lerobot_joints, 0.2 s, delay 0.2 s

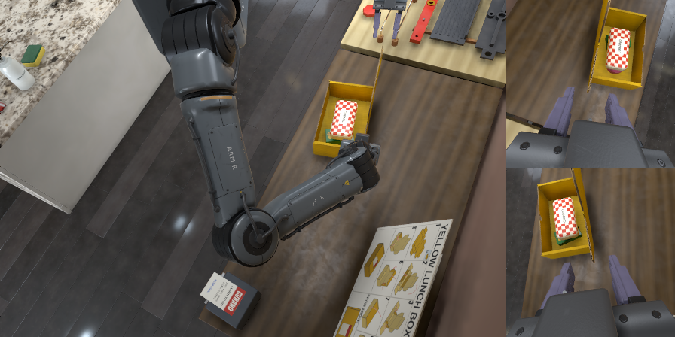R joints 11 61 -47 112 -43 -9 34, 346 -189 1041, 16 59 -79, 97 -26 0, 52. L joints 67 48 -102 81 -47 24 18, 454 214 1043, -13 -58 -80, -97 25 -2, 47. Torso joints 695. Base. Camera 230 -734 2015, -17 45 -88, 98 3 -17
{"right_j1.pos": 11.2, "right_j2.pos": 61.0, "right_j3.pos": -47.1, "right_j4.pos": 112.0, "right_j5.pos": -43.2, "right_j6.pos": -9.2, "right_j7.pos": 33.6, "right_grip.pos": 56, "left_j1.pos": 67.1, "left_j2.pos": 48.2, "left_j3.pos": -101.9, "left_j4.pos": 80.9, "left_j5.pos": -46.7, "left_j6.pos": 24.5, "left_j7.pos": 18.3, "left_grip.pos": 50, "t1.pos": 695.2, "forward.pos": 0.0, "left.pos": 0.0, "turn_left.pos": 0.0}

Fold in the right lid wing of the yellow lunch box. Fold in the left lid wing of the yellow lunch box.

{"right_j1.pos": 11.5, "right_j2.pos": 56.7, "right_j3.pos": -48.7, "right_j4.pos": 108.2, "right_j5.pos": -42.4, "right_j6.pos": -10.8, "right_j7.pos": 31.2, "right_grip.pos": 30, "left_j1.pos": 64.6, "left_j2.pos": 44.7, "left_j3.pos": -102.1, "left_j4.pos": 77.6, "left_j5.pos": -45.5, "left_j6.pos": 25.0, "left_j7.pos": 18.1, "left_grip.pos": 30, "t1.pos": 695.0, "forward.pos": 0.1, "left.pos": 0.0, "turn_left.pos": 0.0}
